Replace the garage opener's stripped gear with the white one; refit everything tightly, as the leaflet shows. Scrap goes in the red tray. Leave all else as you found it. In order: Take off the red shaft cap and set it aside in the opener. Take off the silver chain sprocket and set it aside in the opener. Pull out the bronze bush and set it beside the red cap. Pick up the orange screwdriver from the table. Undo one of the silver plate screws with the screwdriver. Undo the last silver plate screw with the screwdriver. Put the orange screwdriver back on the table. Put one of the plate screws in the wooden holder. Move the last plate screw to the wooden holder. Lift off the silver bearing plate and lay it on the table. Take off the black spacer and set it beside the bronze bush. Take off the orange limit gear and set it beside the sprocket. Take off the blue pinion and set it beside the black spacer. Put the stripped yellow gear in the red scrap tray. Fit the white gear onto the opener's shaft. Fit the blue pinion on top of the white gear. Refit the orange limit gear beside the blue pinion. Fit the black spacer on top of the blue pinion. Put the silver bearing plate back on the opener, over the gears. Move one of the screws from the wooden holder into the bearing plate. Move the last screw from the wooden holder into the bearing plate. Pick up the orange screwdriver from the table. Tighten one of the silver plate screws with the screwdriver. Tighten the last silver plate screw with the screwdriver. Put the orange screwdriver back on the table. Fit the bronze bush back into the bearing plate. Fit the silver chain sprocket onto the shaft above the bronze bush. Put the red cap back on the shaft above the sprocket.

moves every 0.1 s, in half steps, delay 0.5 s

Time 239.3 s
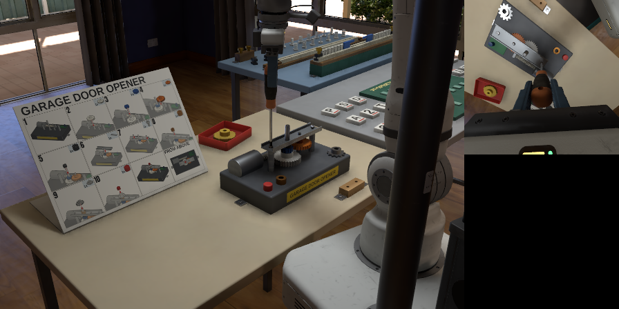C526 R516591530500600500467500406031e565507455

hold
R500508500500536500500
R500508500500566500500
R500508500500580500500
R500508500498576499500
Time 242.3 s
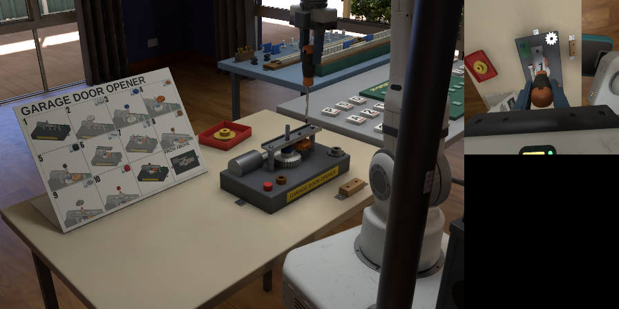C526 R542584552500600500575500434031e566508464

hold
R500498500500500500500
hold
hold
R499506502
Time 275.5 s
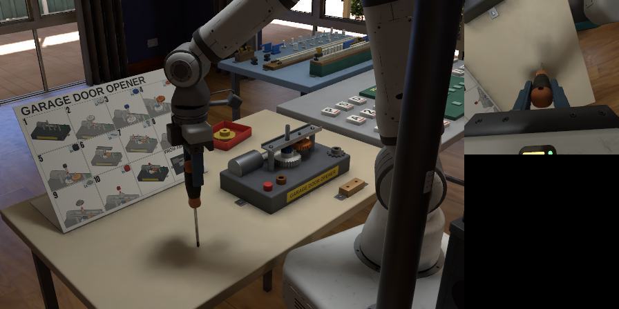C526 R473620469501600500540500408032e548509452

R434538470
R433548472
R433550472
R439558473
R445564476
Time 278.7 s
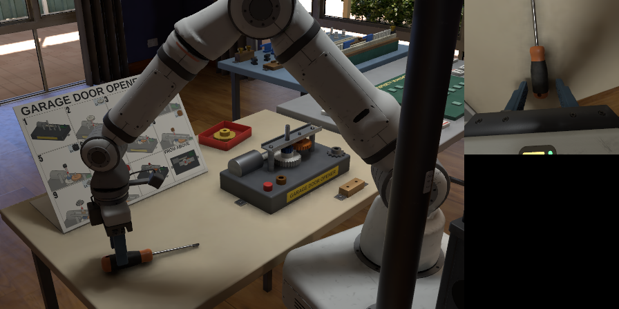C526 R437649454500600500537500407048e508529450

R590492564501536498500
R592494565500536500500
R591494567500536500500
R589492566499536497500
R588492565501536498500
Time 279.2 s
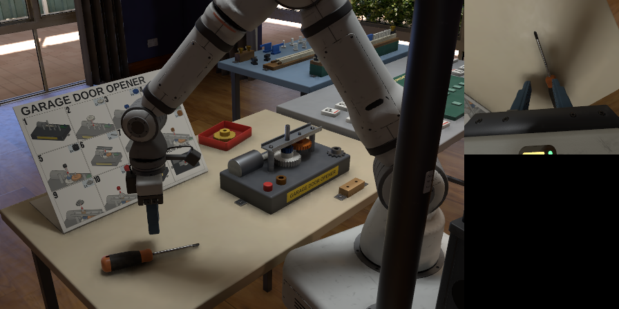C526 R457643469499600500508500400037e523519456

R589492566501536498500
R591492567501536498500
R591492567501536498500
R591492567501536498500
R591492567500536500500
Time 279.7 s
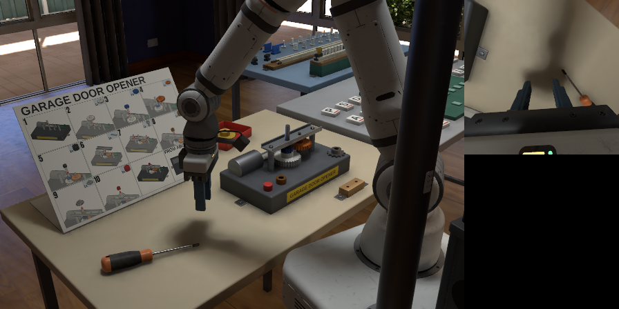C526 R481641486499600500474500403037e539513461

R589496566500536500500
R586498564501534498500
R566506550501528498500
R545514534501520498500
R522512519
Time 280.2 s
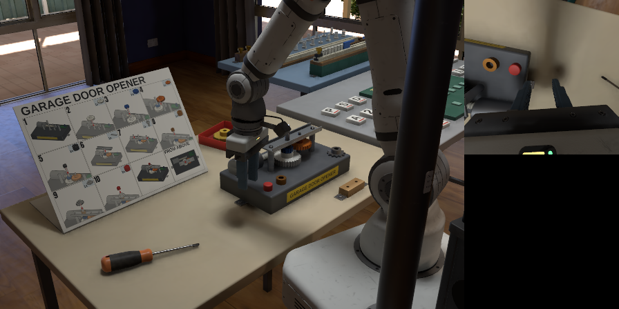C526 R506639503499600499443499418037e552510463

R508504507
hold
hold
R499512502
R499526502
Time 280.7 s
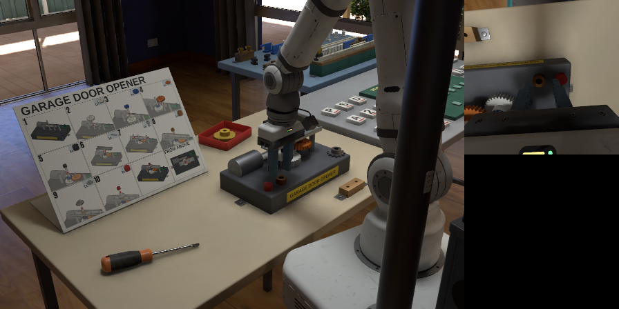C526 R521641514500600499427499432037e556510467

R499532502
R499530502
R500518500
hold
R501502498500500500482
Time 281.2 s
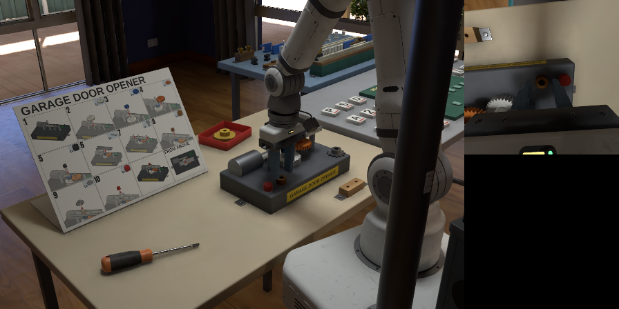C526 R521643514500600500427500432037e555510469

hold
hold
R498502499
hold
hold
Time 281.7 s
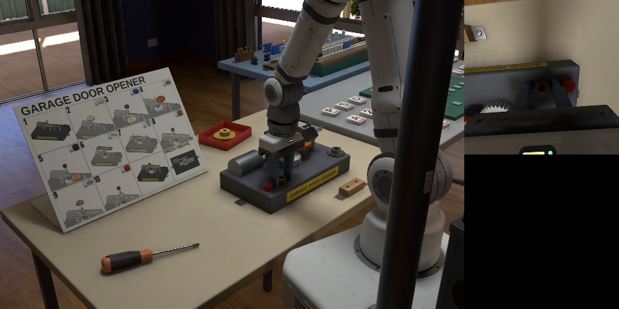C526 R521647514500600500427500432036e552511472

R500490500500502500492
R502476501
R506452510
R510436524
R516430541
R523432554
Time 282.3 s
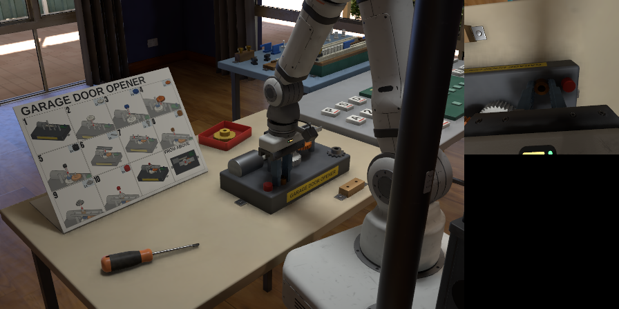C526 R521647514500600500427500432024e553511471

R523430561
R518430563
R510440565
R503458565
R499484552
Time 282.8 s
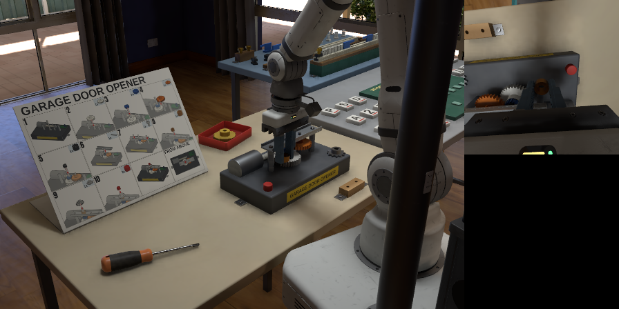C526 R524631522500600500426500432024e560509464

R499504531
R499508513
hold
hold
R501500498
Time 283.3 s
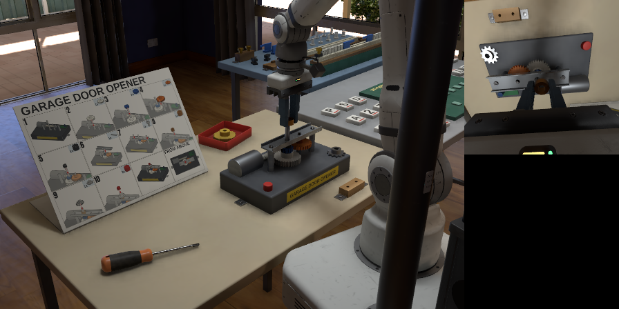C526 R527618539500600500426500432024e561509468

hold
hold
R500502500
R500508500
R500512500
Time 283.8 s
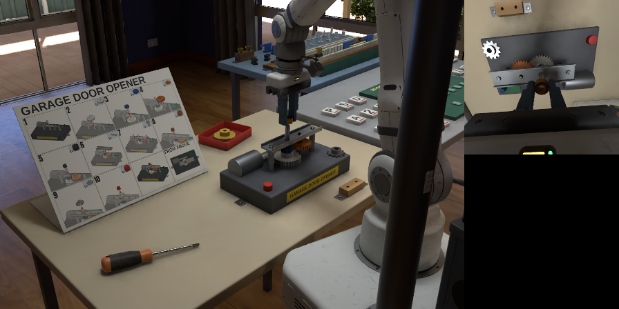C526 R527620540500600500426500432024e560510470

R500518500
R500536500
R500554500
R500548500
R500528500
hold
R500502500
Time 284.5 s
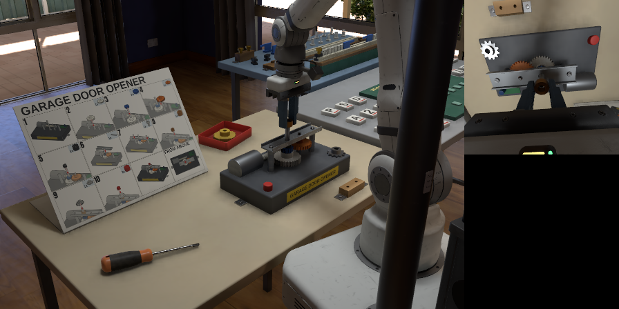C526 R527623540500600500426500432024e559510472

hold
hold
R500502500502498501513
hold
R500502500500500500500
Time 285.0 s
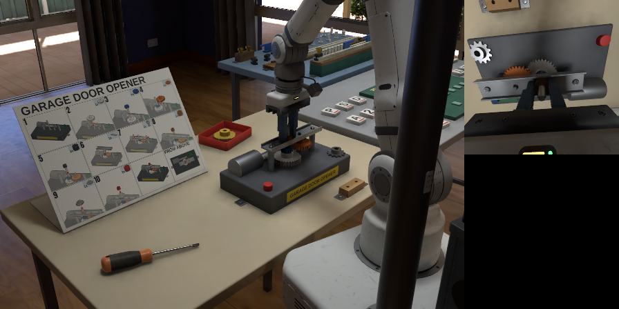C526 R527631540500600500426500432024e557512476

hold
R498492499
R498472499
R506460497
R518462492
R538486489
R561516488
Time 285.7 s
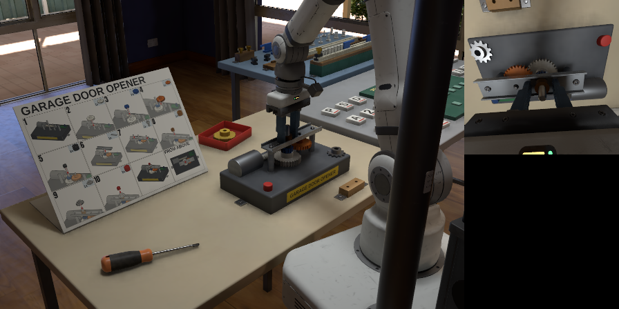C526 R527631540500600500427500432037e557512476

R579536502
R586544527
R588542547
R590538557
R575534551501500498500
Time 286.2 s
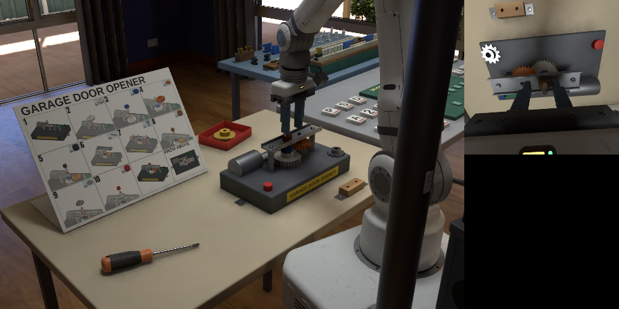C526 R532625539500600500427500432037e562510470

R551536535
R528528520
hold
R502502501
hold
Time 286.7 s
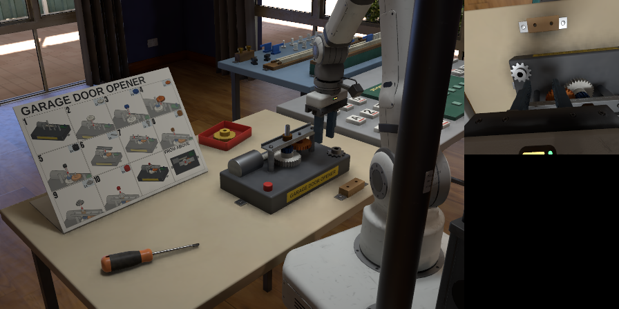C526 R555636548499600500427499432037e566513482

hold
R500520500
R500536500500500500477
R500530500
R500510500
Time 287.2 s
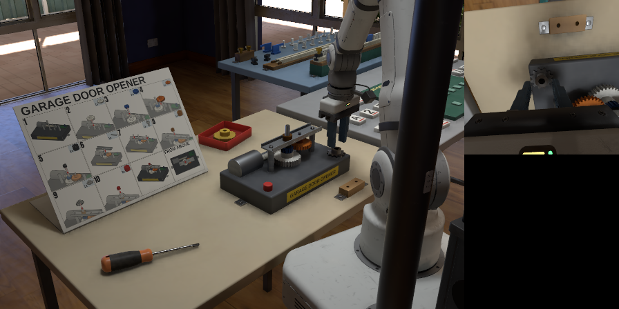C526 R560640551500600500427500432037e567515486

hold
hold
hold
hold
hold
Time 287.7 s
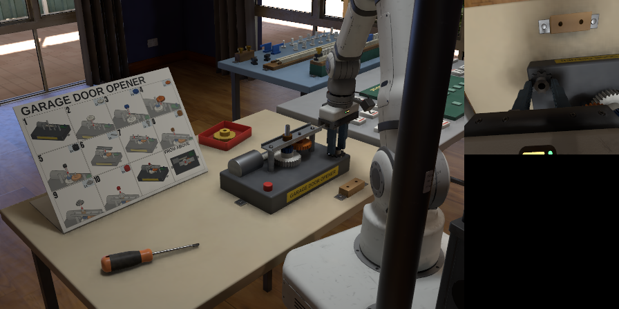C526 R560646551500600500427500432026e566516490

R500488500
R498474499
R486452488
R470436476
R449428465
R434432461
R426436468
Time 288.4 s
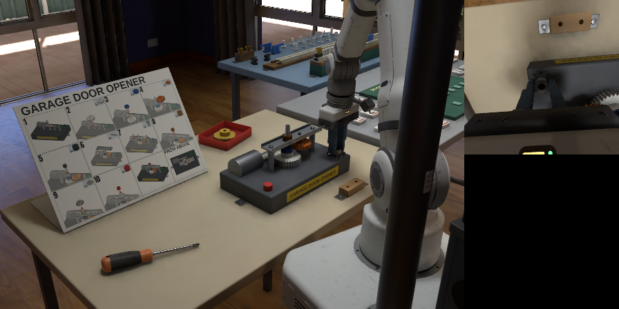C526 R560644551500600500427500432025e566515488

R421438477
R416444483
R414456487
R430478491
R453498494
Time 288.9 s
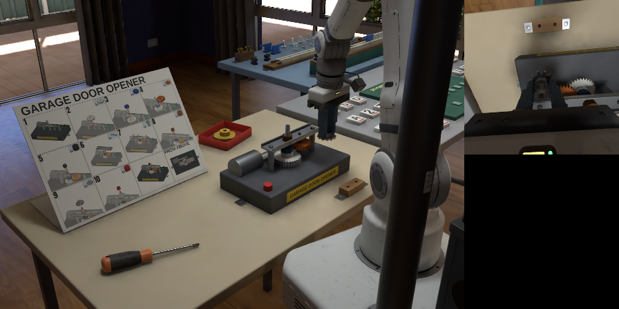C526 R549627544500600501427501432025e564510471

R478506499
hold
hold
hold
R501504498
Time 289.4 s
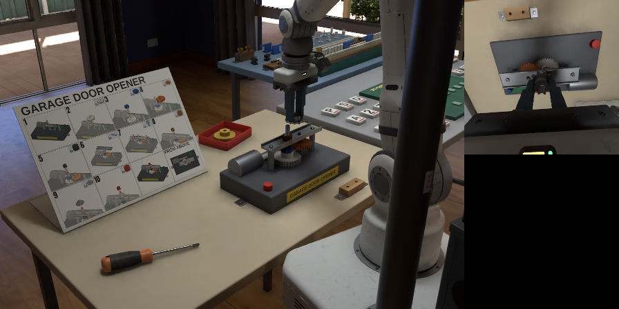C526 R529617540501600500427501432025e561509468

R501508498
R500512500
R500514500
R500522500
R500530500
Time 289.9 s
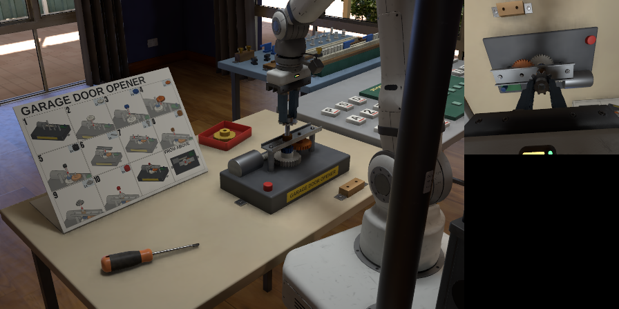C526 R527618540500600500427500432025e560509468

R500530500
R500528500
R500522500
hold
hold
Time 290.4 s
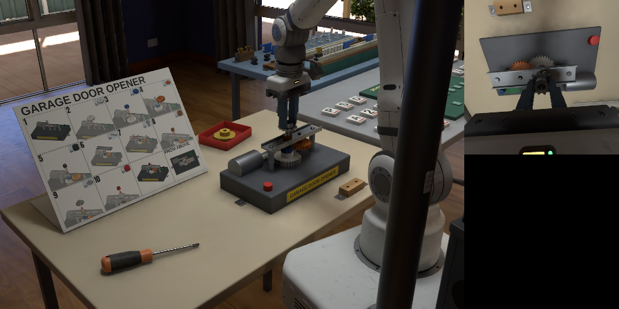C526 R527622540500600501427501432025e559510471

hold
R500518500
R500528500
R500524500
hold
hold
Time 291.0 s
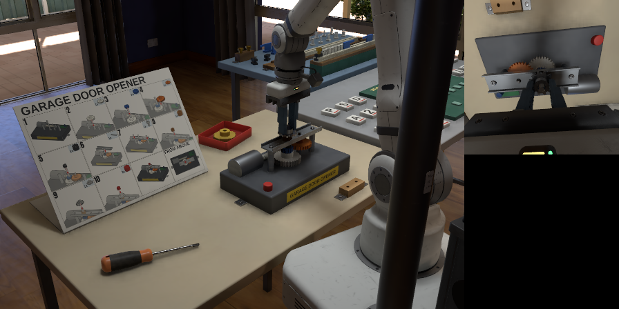C526 R527625540500600501427500432025e558511472

R501510498
R501502498498500499512
R501500498
hold
hold
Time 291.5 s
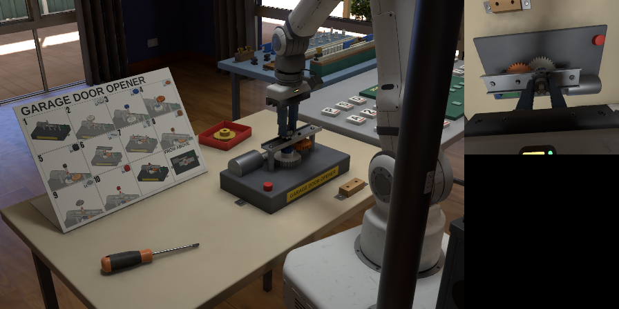C526 R527627540500600501427500432025e558511473

hold
hold
R500498500
R500484500
R499468497500500500497
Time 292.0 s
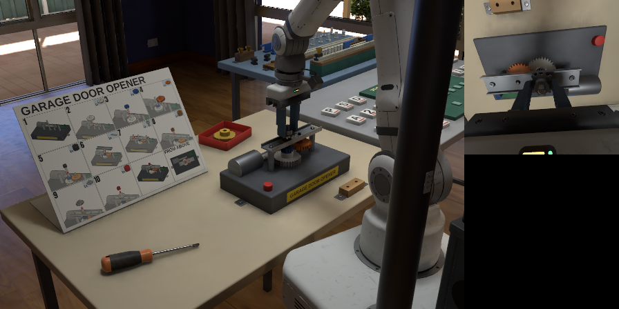C526 R527627540500600500427500432037e558511473

R496462486
R491468467
R478492440
R469518416
R466542417
R466558424
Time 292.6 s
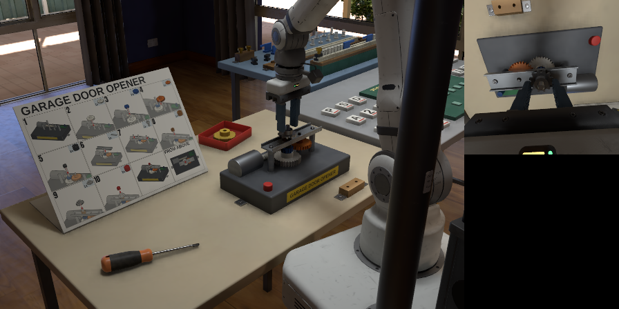C526 R526621539500600500427500432035e560510469

R464566425
R465564423
R472556439
R483546461
R491526483
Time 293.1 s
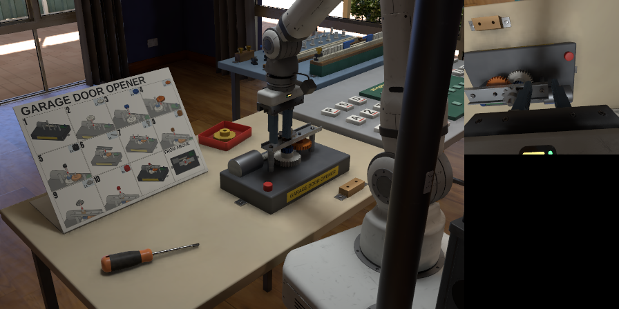C526 R519627520501600500427501432034e560508462

hold
R500500500
hold
R500502500
R500512500
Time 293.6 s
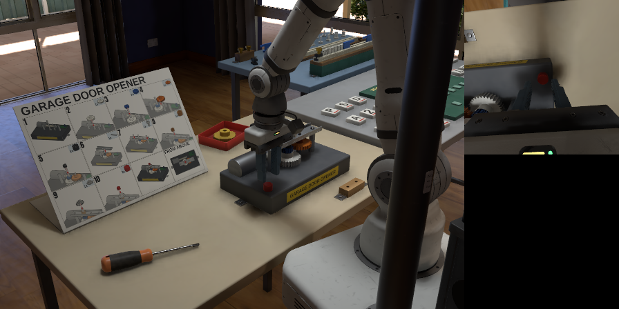C526 R513640507501600500427501432034e554509464

R500524500
R499528502
R500526500
R500516500
hold
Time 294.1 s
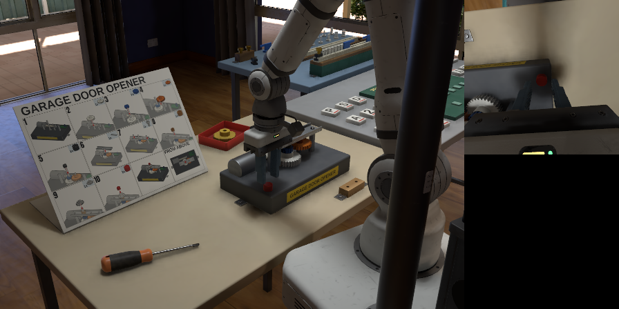C526 R513641507500600500427500432034e553510465

hold
R501498498500500500477
hold
R500500500
hold
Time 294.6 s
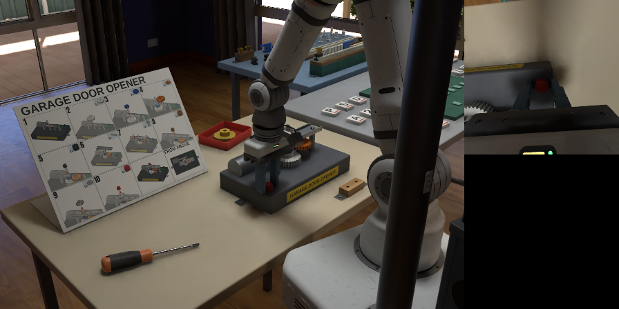C526 R513647507500600500427500432034e550511469

hold
hold
hold
hold
R500488500
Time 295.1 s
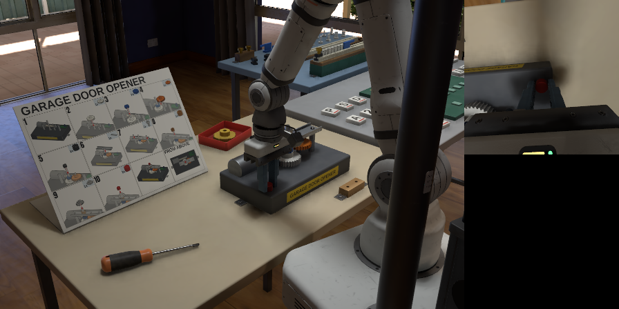C526 R513647507500600500427500432021e550511468

R502474501
R508454514
R518440533
R528436557
R535438572
R539438579
R537436578
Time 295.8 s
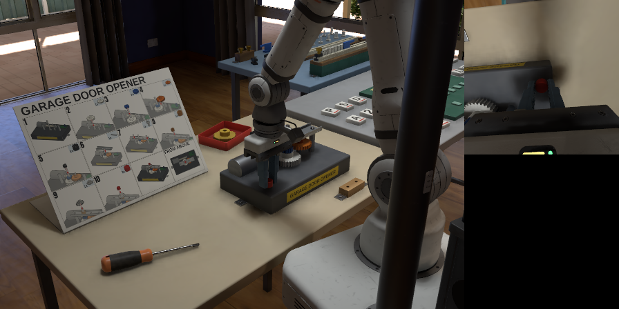C526 R513641508500600500427500432021e553510465

R532442579
R527454579
R520476563
R513496542
R505504519
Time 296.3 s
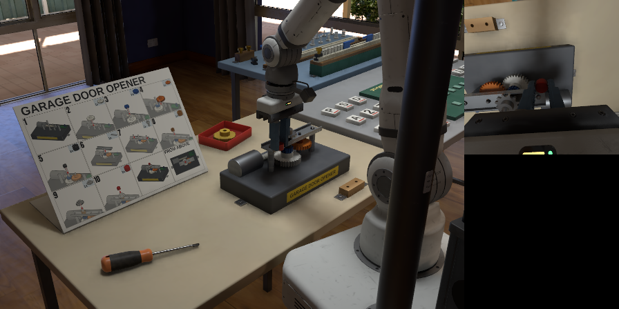C526 R522624526500600500427500432021e561508463

R501502507
hold
hold
R501504498
R501508498
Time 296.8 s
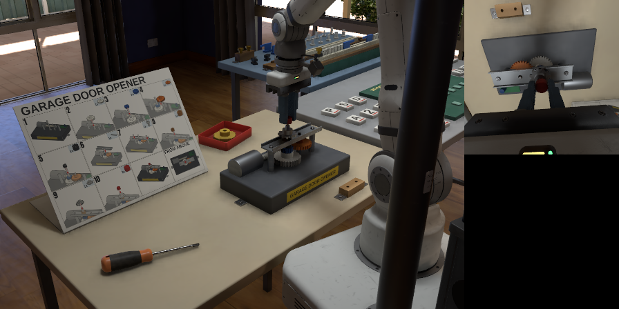C526 R527619540500600500427500432021e560510469

R500512500
R499514502
R500518500
R500520500
R500520500
R500522500
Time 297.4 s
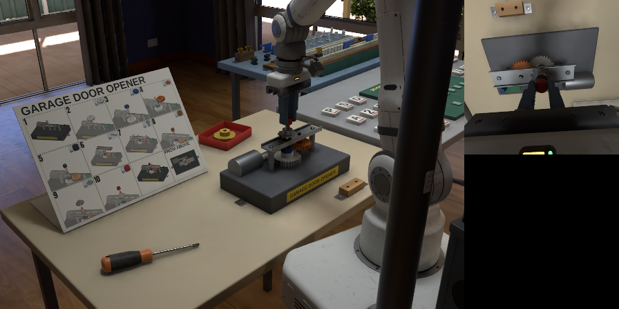C526 R527620540500600500427500432021e560510470

hold
hold
R500514500
R500506500
R500500500
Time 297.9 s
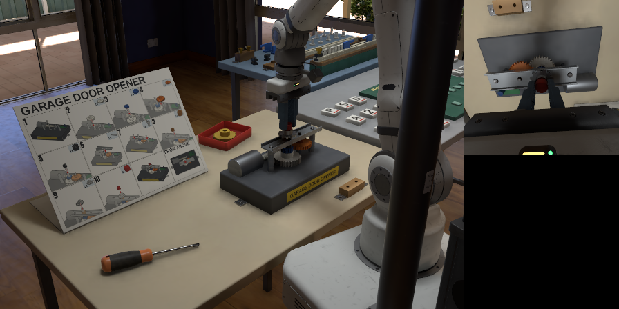C526 R527623540500600500427500432021e559510472

R501496498500500500500
hold
hold
R500498500
R500500500500500500513
hold
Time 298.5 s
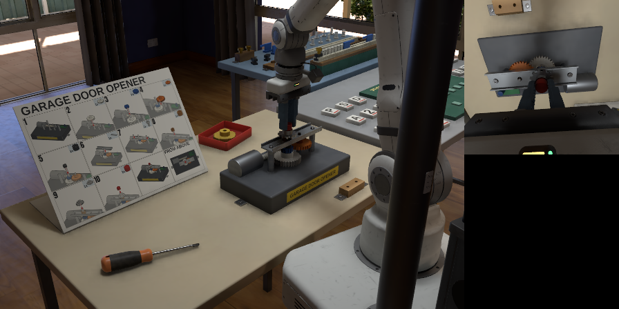C526 R527623540500600500427500432021e559510471

hold
hold
R501498498
R501484498
R500464500500500500516
R500430500
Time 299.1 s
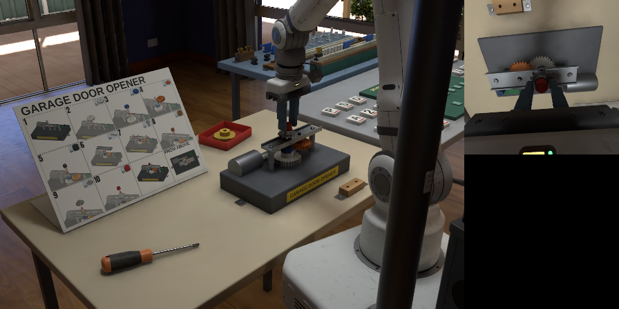C526 R527623540500600501427500432034e559510471

R500404500
R501408498
R501432498
R500464500
hold
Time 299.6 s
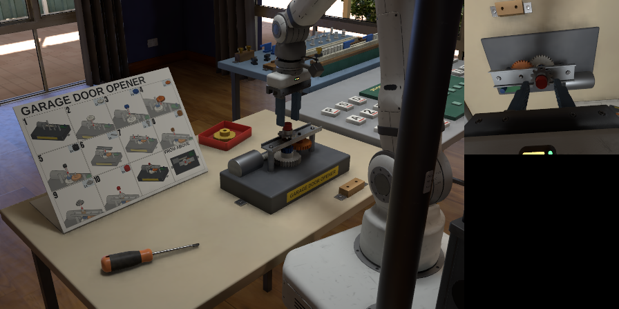C526 R527615540500600500427500432050e561509467

hold
hold
hold
hold
hold
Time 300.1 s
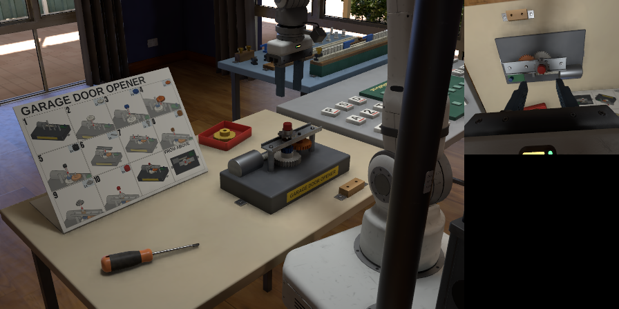C526 R527600540500600501427500432050e564508461

hold
hold
hold
hold
hold
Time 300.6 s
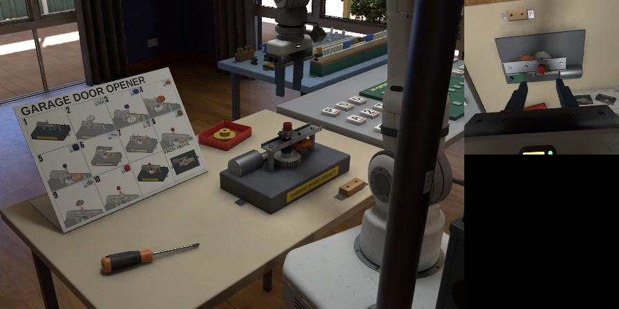C526 R527600540500600500427500432050e564508461

hold
hold
hold
hold
hold
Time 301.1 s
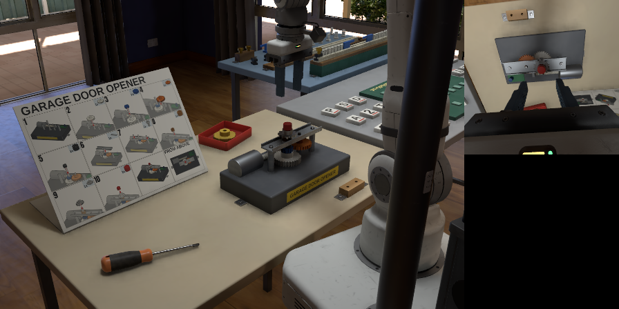C526 R527600540500600500427500432050e564508461

done
